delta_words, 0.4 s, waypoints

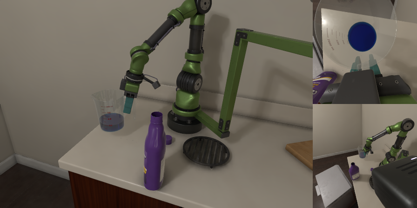R -98 416 799, -21 98 0, 0 0 100, 26. Camera 552, 2 44 90, 100 -4 0

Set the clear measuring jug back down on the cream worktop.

R left 22 down 40 away 7 ccw 1 tipleft 3 close 26
